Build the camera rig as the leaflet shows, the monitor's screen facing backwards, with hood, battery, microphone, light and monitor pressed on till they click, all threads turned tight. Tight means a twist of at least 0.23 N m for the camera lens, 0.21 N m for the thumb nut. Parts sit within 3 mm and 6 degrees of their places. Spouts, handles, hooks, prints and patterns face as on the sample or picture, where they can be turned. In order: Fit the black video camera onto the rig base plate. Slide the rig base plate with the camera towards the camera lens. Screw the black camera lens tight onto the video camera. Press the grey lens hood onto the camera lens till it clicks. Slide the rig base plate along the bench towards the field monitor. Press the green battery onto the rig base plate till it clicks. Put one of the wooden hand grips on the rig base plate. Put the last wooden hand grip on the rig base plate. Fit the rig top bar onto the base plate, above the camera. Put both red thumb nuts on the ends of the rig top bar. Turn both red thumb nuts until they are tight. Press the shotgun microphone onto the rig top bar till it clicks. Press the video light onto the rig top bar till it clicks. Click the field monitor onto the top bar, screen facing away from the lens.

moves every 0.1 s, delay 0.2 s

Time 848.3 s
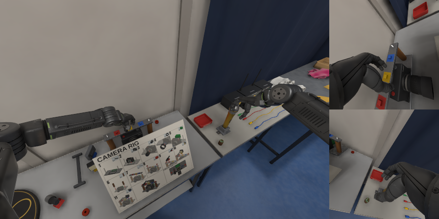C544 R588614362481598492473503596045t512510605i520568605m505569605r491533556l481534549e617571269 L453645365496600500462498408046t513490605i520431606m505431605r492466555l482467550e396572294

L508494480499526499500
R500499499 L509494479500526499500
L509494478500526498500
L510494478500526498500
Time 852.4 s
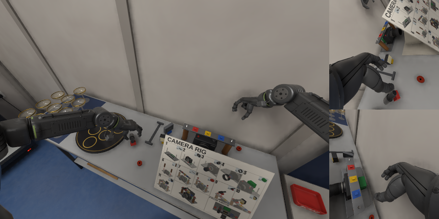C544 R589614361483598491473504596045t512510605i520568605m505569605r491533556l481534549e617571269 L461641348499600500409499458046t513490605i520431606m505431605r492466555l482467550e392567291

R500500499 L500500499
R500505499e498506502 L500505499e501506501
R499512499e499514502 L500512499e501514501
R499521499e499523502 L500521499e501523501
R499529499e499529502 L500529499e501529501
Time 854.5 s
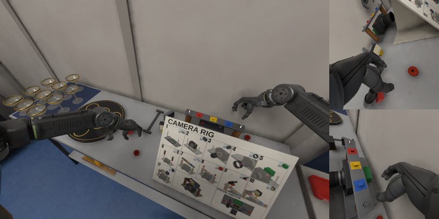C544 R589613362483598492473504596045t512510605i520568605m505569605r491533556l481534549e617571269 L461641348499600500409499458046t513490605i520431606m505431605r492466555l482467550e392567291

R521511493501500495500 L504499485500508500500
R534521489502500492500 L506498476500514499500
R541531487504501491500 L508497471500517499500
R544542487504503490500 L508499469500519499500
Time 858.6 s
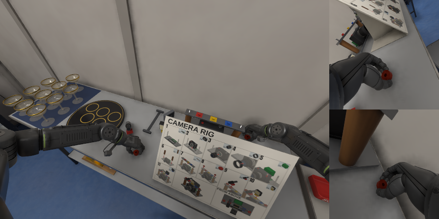C544 R615655357500600501480499598024t513520604i520556606m505559605r492534556l482533550e614585265 L465655334500600500401500488023t513480604i520444605m505444605r492466555l482467550e394575291

Rt501510498i499499499m500495499 Lt501485496i499507498m499508497l501499498
Rt501509498i499497499m500495499l501500498 Li499508498r500500498
Rt501511497i499495498m500494498r500500498l501500498 Lr500500498l500500498
Rm500493498r500500498 Lt501485496r500500498l500500498
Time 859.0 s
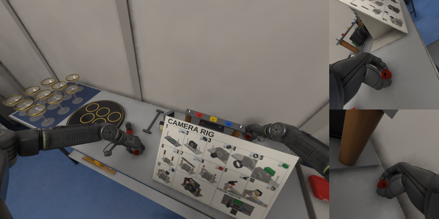C544 R615655357500600501480499598021t513523604i520555605m505558605r492534553l483533549e614585265 L465655334500600500401500488021t513477604i520444605m505443605r492466552l483467547e394575291

Rt500513496i499493498m500492497r500500498l500500498 Lt501484495r500500498
Rr500500498l500500498 Lr500500498l500500498
Rr500500498l500500498 Lt501483495m500508497r500500498
Rr500500498l500500498
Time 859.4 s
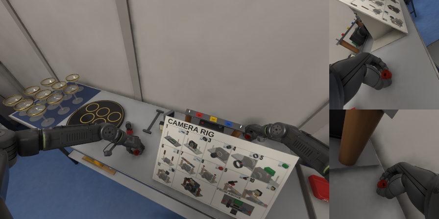C544 R615655357500600501480499598020t513523604i520555605m505557605r492534551l483533546e614585265 L465655334500600500401500488021t513478604i520444605m505444605r492466550l482467545e394575291

R499496499t501514496r500501498 L500497499
R499485498t501515496l500501499 L501487500
R499471498m499492498l500501499 L502474503501498500500i499508498r500499499l500499499
R499455497m499491497r500501499 L508462512505494499500
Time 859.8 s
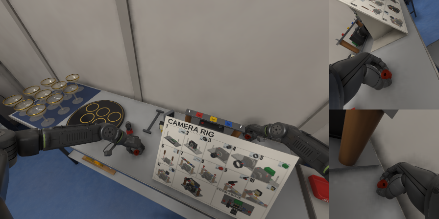C544 R615654357500600501480499598020t513523604i520555605m506557605r492534548l482533544e614585264 L465654334500600500401500488021t513477604i520444605m505444605r492467548l482467544e393574290

R499444496l500501499 L515455522508489498500
R498438496503500499500t501516495i499493498e517472486 L522454532511485497500
R496440495507500498500t501517495i499492498m500490497r499501499e517473482 L526455540513482497500i498508498r499499499l500499499
R493455494513500497500 L527455545512481495500
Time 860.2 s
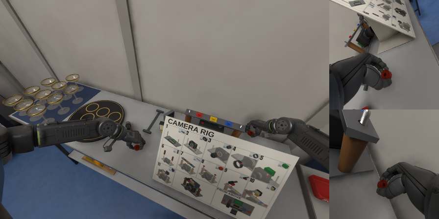C544 R615641356500600501480499598020t513523604i519555605m505557605r492535548l482534543e620578261 L468644338501600505402502481021t513477604i520445605m505444605r492466548l482466543e392569291

R491473494519500496500 L527455548510480493500
R489487494523499495500m500490496 L524454550506480491500
R486493495524498495500 L522454552502481490500e521490521
R480492501524494496500 L518455552499482488500
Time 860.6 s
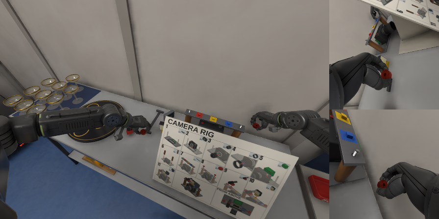C544 R613628355504599515480486597019t513523604i520554605m505557606r491536547l482535543e624573252 L476630353503598517408510462021t513477604i520444605m505444605r491465547l482465542e397566297

R474490508522490498500 L514458549497484487500
R471487515515486501500 L510466539496487489500
R471485521508484503500 L506475529496491491500
R476484522502485504500 L504484518497494494500
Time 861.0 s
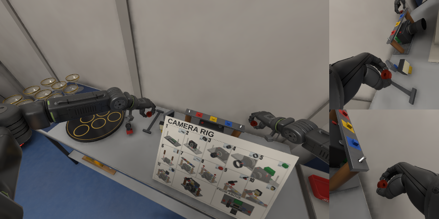C544 R607625357507591540473463589019t513523604i519554605m505557605r491536547l482535543e625574249 L482616370512598517419520445021t513477604i520444605m505444605r491465547l482465542e403563303

R482486520500487503500 L502491510
R487489513499491503500 L500495505
R491492507500494502500
hold
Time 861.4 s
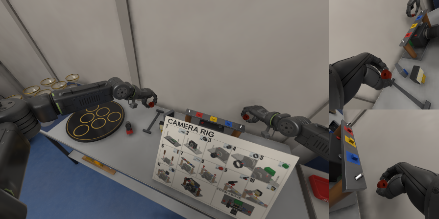C544 R600621364497590543461459582019t513523604i519554605m505557605r491536547l482535543e623572256 L484611375517597515424522439021t513477604i520444605m505444605r491465547l482465542e406562304

hold
hold
hold
hold
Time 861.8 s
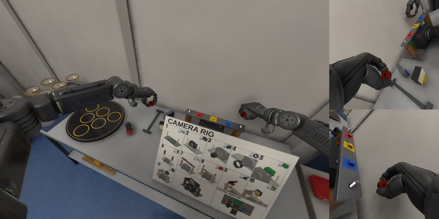C544 R598620365494590543458459581019t513523604i519554605m505557605r491536547l482535543e623572257 L484611376517597515424523439021t513477604i520444605m505444605r491465547l482465542e406562304

R499499499 B500500498
Rt500517494i500493498 L500499498 B500500488
B501500470
B501500453
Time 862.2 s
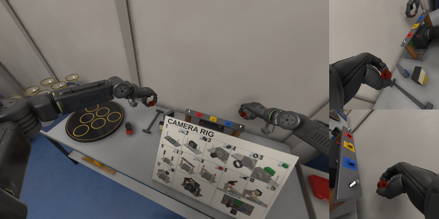C544 R598620365494590543458459581019t513523604i520554605m505557605r491536547l482535543e623572257 L484611376517597515424523439021t513477604i520444605m505444605r491465547l482465542e406562304

B501500442
B501500438
B502500439
B502500447
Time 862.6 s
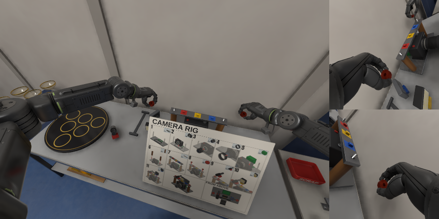C544 R598620365494590543458459581019t513524604i521554605m505557605r491536547l482535543e622572257 L484611376517597515424523439021t513477604i520444605m505444605r491465547l482465542e405562304

B501500461
Lt500484495r500499500 B500499480
hold
hold
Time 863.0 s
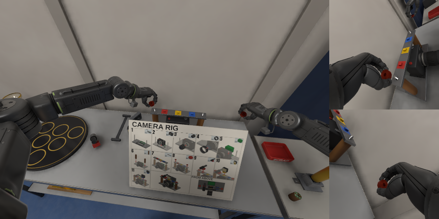C544 R598620365494590543458459581019t513524604i521554605m505557605r491536547l482535543e622572257 L484611376517597515424523439021t513477604i520444605m505444605r491465547l482465542e405562304

hold
hold
hold
hold
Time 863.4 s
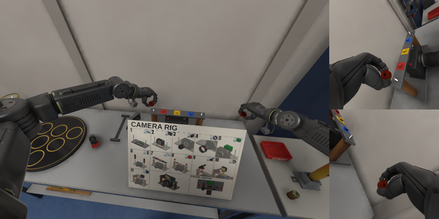C544 R598620365494590543458459581019t513524604i521554605m505557605r491536547l482535543e623572257 L484611376517597515424523439021t512477604i520445605m505444605r491464547l482465542e406562304

R488500498501501496500 L501502499501500498500
R476500499502501493500 L502506499501501497500
R466499502502496493500e496491515 L502510499
R462497505501490495500e493493520 L501512499501500498500
R460495506498484498500 L501510499501500499500
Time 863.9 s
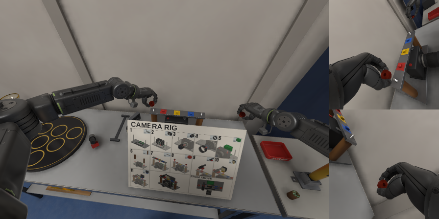C544 R595620365498590543457460581019t513524604i521554605m505557605r491536547l482535543e622571258 L485612376519597516424524439021t512477604i520445605m505444605r491464547l482465542e406564304

R456491506495480500500
R450487504493479502500 L500503498
R443484503491479503500
R438482502489479503500
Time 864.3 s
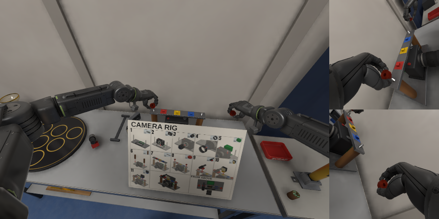C544 R582619368494591540443463574019t513524604i521554605m505557605r491536547l482535543e619570265 L485615376520597516424526440021t512477604i520445605m505444605r491464547l482465542e406565304

R436481501488480503500e475497537
R439484500488481502500e473496537
R445489500490483502500e473496534
R459498500492487502500e476503526 L500499499
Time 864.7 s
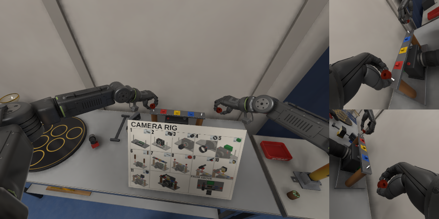C544 R560614368482595525427470562019t513524604i521554605m505557605r491536547l482535543e613570276 L485615376520597516424526440021t512477604i520445605m505444605r491464547l482465542e406565304

R473505499495492501500t501517495i498494498m500489495
R486508498
R494506498499498500500
Lt502484495i499509497
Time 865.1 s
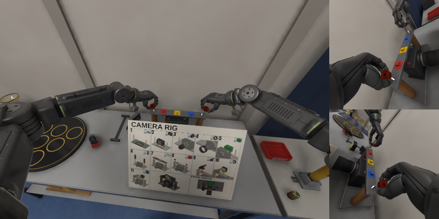C544 R550614368479596516421474555019t513523604i520554605m505557605r491536547l482535543e607570282 L485615376520597516424526440021t512477604i520445605m505444605r491464547l482465542e406565304

hold
R499500499
hold
hold
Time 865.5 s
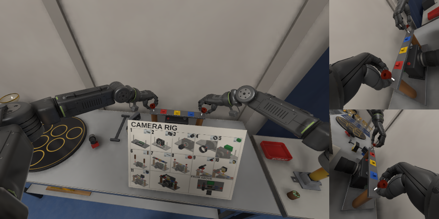C544 R549615368478597515420474554019t513523604i520554605m505556605r491536547l482535543e606571282 L485615376520597516424526440021t512478604i520445605m505444605r491464547l482465542e406565304

R500499499
hold
hold
L500499498
R501499498 L501499498
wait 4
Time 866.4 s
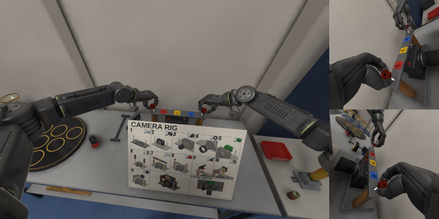C544 R549615368479597515420474554019t513523604i520554605m505556605r491536547l482535543e606571282 L485615376520597516424526440021t512478604i520445605m505444605r491464547l482465542e406565304

R499503499500501501500 L500503498499499500500
R499507499 L500507498499498500500
R499509498500502501500 L500508498
R499508498 L500507499t503483495m500508498
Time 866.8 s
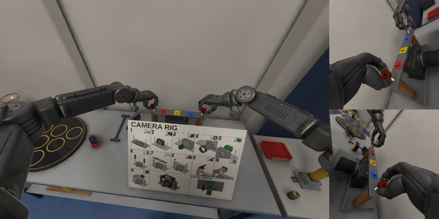C544 R549616368478596515421473555019t513523604i520554605m505556605r491536547l482535543e606571282 L485616376520597516425525439021t512478604i520445605m505444605r491464547l482465542e406565304

R499505499 L501504500
R498502500500500500500 L502502500
R498501500 L502501500
R497501501499500499500 L502501500499500501500
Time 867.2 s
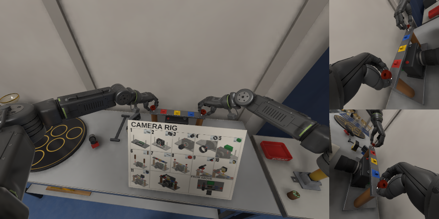C544 R549618368478596515422473556019t513523604i520553605m505556605r491536547l482535543e606573282 L486618376520597516425525438021t513478604i520445605m505444605r491464547l482465542e407566304

R497500501496500494500 L503500501496500506500
R496499501492500488500 L504500502491500511500
R496499501489500484500 L504500502488500515500
R497499502488500482500 L504500502487500517500
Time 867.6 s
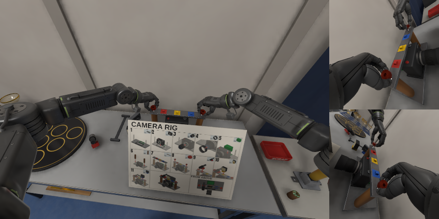C544 R548619369483598512420479557019t513523604i520553605m505556605r491536547l482535543e604571285 L486618377515598512424519437021t513478604i520445605m505445605r491464547l482465542e409565306

R498499501491500486500 L503500500490500513500
R499498500 L502500499
hold
hold
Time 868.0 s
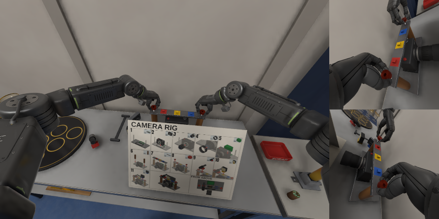C544 R548619369498600501418498558019t513523604i520553605m505556604r491536547l482535543e600566289 L487618377501600501423501436021t513478604i520445605m505444605r491464547l482465542e416562310

hold
hold
R500504499 L500503498
R500507499 L500507498
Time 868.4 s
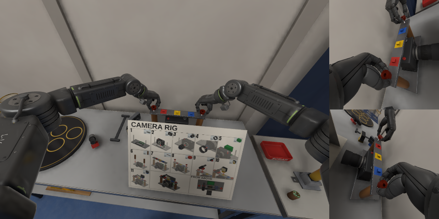C544 R548619368499600501418499558019t513523604i520553605m505556604r491536547l482535543e599565289 L487618377500600500423500436021t512478604i520445605m505444605r491464547l482465542e416562310

R500507499 L500507498
L500505498
hold
R500500499
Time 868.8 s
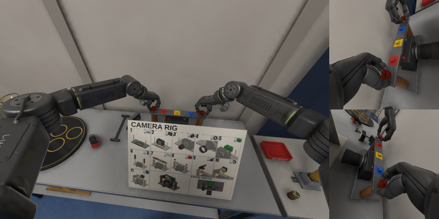C544 R548621369499600500418499558019t513523604i520553605m505556604r491536547l482535543e599567290 L487620377500600500423500436021t512478604i520445605m505444605r491464547l482465542e417563310

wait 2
R500500499500507500500e501495500 L500499499500505500500
R499500499500515500500 L500499499500512500500
R499500500500529500500 L500500499500523500500
R499500500500540500500 L499500499500532500500
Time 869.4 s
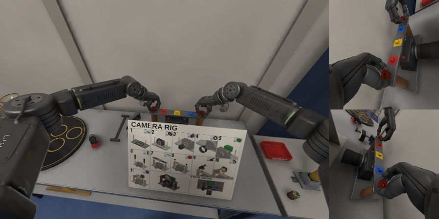C544 R548621369499600500420499561019t513523604i520553605m505556604r491536547l482535543e600565289 L487620377500600500421500438020t513477604i520445605m505444605r491464547l482465542e417564310

R499500500500548500500 L499500499500539500500
R498500500500552501500 L500500499500540499500t501484496m500509497
R498501500501554501500 L500500498500535499500
R498500501501553501500 L500500498500527499500t499488497i499506499m500506498
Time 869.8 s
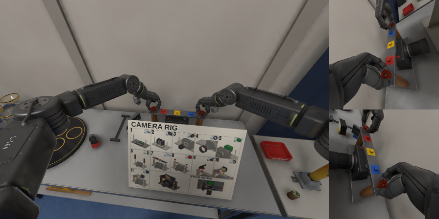C544 R548621369500600499452501588019t513523604i520553605m505556604r491536547l482535543e601560289 L486621377499600500405499468020t514477604i520445605m505444605r491464547l482465542e423568312

R499500501502546500500e483501512 L500500498500518500500t500496499i500502500m500502500
R499500501501535500500t501514496i499496499m500492497 L500500498501511500500t500500499i500499500m500499500
R500500500501523500500t500505499i500499500m500497499 Lt500501500i500498500m500498500
R500501500500513499500t500499500i500501500m500501500 L500500499t500501500i500497500m500498500
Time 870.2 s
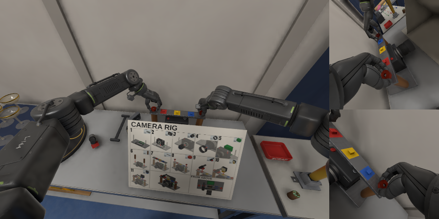C544 R547621369499600500504500600019t512523604i520553605m505557604r491536547l482535543e597560292 L486621377500600500400500496022t514478604i520445605m505444606r491464547l482465542e429569314

Ri500502500m500501500 Lt500502500i500497500m500497500
Rt501499500i500502500m500502500 Lt500503500i500496500m500496500
R501500499t501499500i500503500m500502500 Li500498500
Rt501497500i500504500m500504500 Lt500502500i500498500r500501502l500501502
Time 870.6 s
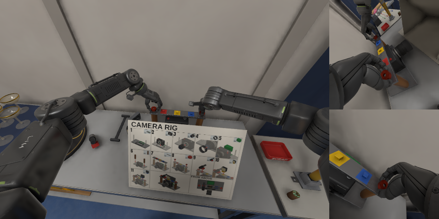C544 R547621370500600500519500598023t511521604i520555605m505558605r491536547l482535543e595560293 L487621377500600500400500499027t513481604i520442605m505441606r491464547l482465542e430569314

Rt500496500m500502500 Lr500501503l500502505
Rt500497500 Li500499500r500503504l500501503
R500499499500499500500i500503500r500499504l500500502 L500499498500498500500t499501500i500499500r500501505l501502503
R500499498500493500500r500499503l500499503 L500499498500492500500l501501503e495497500
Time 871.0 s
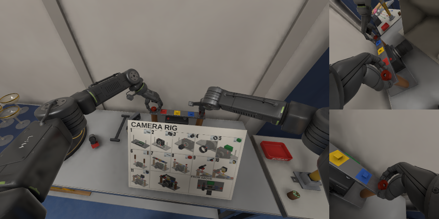C544 R547621370500600500520500598030t512517604i520559605m505561605r491536547l482535543e595560293 L486621377500600500400500499032t513483604i520439605m505438606r492465549l481467545e429569314

R501498498500484500500t501500500m500501500r500498506l501498505 L500498499500483500500r500499503
R502498498500468500500r500500503l500499503 L499498499500469500500r500500502
R502499497499455500500i500501500r500500503l500500503 L499499499500455500500r500500502l500500501
R502499498499445501500r500500502l500500501 L500499498500446500500l500500501e472481492
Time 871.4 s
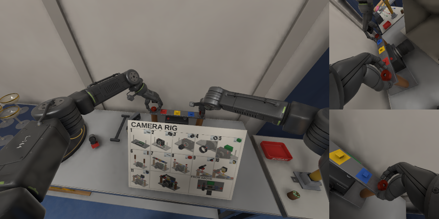C544 R547621369500600500510500600032t512517604i520561605m505562605r491534552l482533547e597560292 L487621377499600500401499488033t513483604i520438605m505438606r492466554l482468549e425568312

R503498499500441501500r500499503l501500501 L502498497501441499500
R503497500501440502500r500500502l501500501 L502499497501440498500
R503497501502439502500t500503500i500499500m500498500r500500501l501500502 L503499497501439497500t500497500i500502500m501504499
R501498500502439502500t500505500i500496500m500496500 L502498499501439498500t500495500i500504500m501506499e512491506
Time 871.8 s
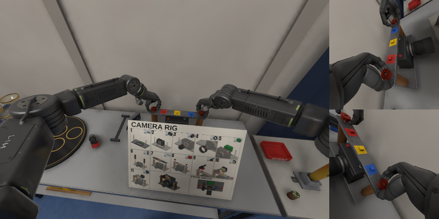C544 R548622369501600497454503589033t513517604i520562605m505562605r491534555l482533549e601561289 L486621377497600500423498436033t513484604i520438605m505438606r492466555l482468550e417562311

R499498500502439503500t500505500 L502498500502440498500i500504500
R498498498501448503500t500504500i500496500m500496500 L501497501502449499500t500496500i500504500m500501500
R498498497501462502500t500504500i500501500m500496500 L500498500502462500500t500496500i500505500m499500500
R498498496501483501500t500504500m500496500e484500509 L500498498501483500500t500501500
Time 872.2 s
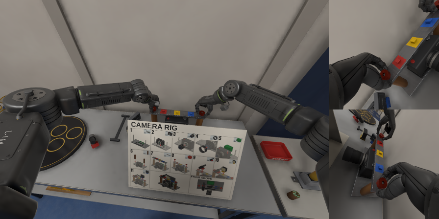C544 R549621370501600499407501536025t513522604i520560605m505558605r491534555l482533550e593567293 L487621377500600499484499401025t512479604i520442605m506441606r492466555l482468550e421559312

R499499496501504500500t500501500i500499500m501500500 L500499498501503500500t500499500i500501500m500501500
R499500497500526500500t501509498i499495500m501497499r500500499l500500498 L500500497500526500500t501494499i499502499m500504499
R499500497500543499500t502515495i499491498m500494497r500500497 L499500497500543500500t501487497i499505498m500507498r500500498l501499498e482497493
R499500497500554499500t502517495i499491498m500491497 L498500497500554500500t501487496i499506498
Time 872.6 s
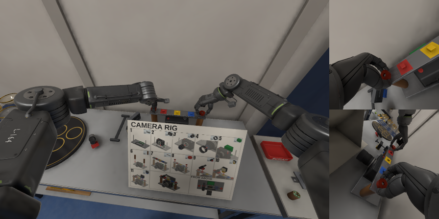C544 R549621369500600500403500526024t512522605i520560605m505558605r491534555l482533550e592567294 L487621376500600500494500400024t512479605i520444605m505441605r492466555l482468550e422560312

R498499497501559500500t503517495i499491498m499490497l501500498 L498499498500558499500t500487496i499508498m500508497r500500497
R498499497502560501500r500500498e514472493 L498499499501560499500t500487496i499509498m500509497l500500498
R497499497502560502500m500491497r500500498l501500498 L498499500501560499500t501487496i499510497m500511496r500500498
R497499498503560502500r500500498l500500498 L498498501501561498500r500500498l500500498
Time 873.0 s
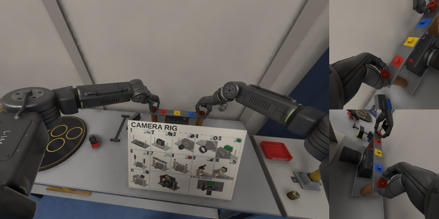C544 R549622369502600498433503574020t512525604i520558605m505556605r491534553l482533548e600561289 L487622376498600498442498419020t513475604i520444605m505441605r492466553l482467548e417560311

R497499499503559501500 L499498500501560498500m500510497r500500498l500500498
R497498500503550501500i499490498r500500498l500500498e484499512 L499498500500551497500
R497498500503539500500t503512496i499493498m500493497 L499498499500539497500t499489497i499506499m500506498r500500499e533509510
R498498500502525500500t501504499i500498500m500498500r500501500l501500500 L500498499500525497500t499496499i499502499m500502499
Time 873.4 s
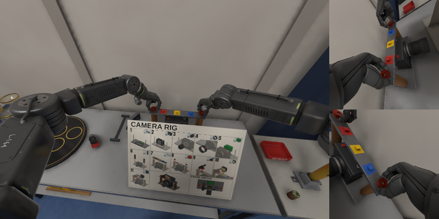C544 R548621369500600498491502600020t512525604i520558605m505557605r492534551l482533546e598557291 L486621377497600500405498470020t515476604i521445605m506442605r492466551l482467545e423566312

Rt501500500i500501500m500501500r500500501l500500501 Lt499500500i500499500m500499500r500500501l500500501
R499498500501499500500t501500500i500503500m500502500 L501498499500499499500t499501500i500499500m500498500
R499498499500486500500t501500500i500504500m500503500 L501498500500486500500t499501500i500498500m500498500
R500498499500469500500t501499500i500504500m500503500 L500498500500469501500t499501500i500497500m500497500
